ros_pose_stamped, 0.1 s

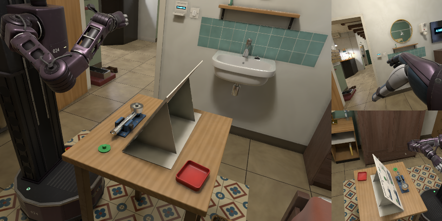R 332 114 1171, -56 71 -42, 58 70 40, 81, tips 13 -10 103, 18 89 104, 3 90 105, -11 90 102, -24 88 86. Base. Camera 823 -885 1356, -18 85 -50, 96 25 9
pose: {position: {x: 0.3323, y: 0.1141, z: 1.1705}, orientation: {x: -0.183, y: -0.823, z: -0.339, w: 0.418}}
gripper: {position: 0.0806}
thumb: {thumb_x: 0.0125, thumb_y: -0.0103, thumb_z: 0.1033}
index: {index_x: 0.0178, index_y: 0.0890, index_z: 0.1043}
middle: {middle_x: 0.0033, middle_y: 0.0896, middle_z: 0.1053}
ring: {ring_x: -0.0106, ring_y: 0.0899, ring_z: 0.1022}
little: {little_x: -0.0236, little_y: 0.0878, little_z: 0.0858}
base: {forward: 0.0000, left: 0.0000, turn_left: 0.000}

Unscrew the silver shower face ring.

pose: {position: {x: 0.3335, y: 0.1129, z: 1.1702}, orientation: {x: -0.183, y: -0.823, z: -0.339, w: 0.419}}
base: {forward: 0.0448, left: -0.0306, turn_left: 0.041}
